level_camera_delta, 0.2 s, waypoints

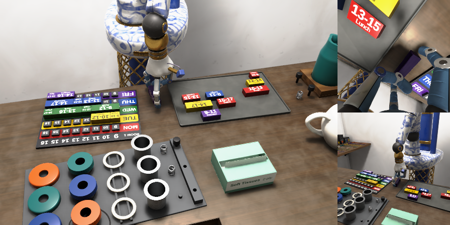R -12 679 874, 9 100 3, -95 9 -31, 91, tips 0 26 96, 58 34 146, -59 34 146. Base. Camera 706, 1 66 75, 100 -1 0

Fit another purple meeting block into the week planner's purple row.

R498497500507500483499t500501501i501501500m500500500 B500500500
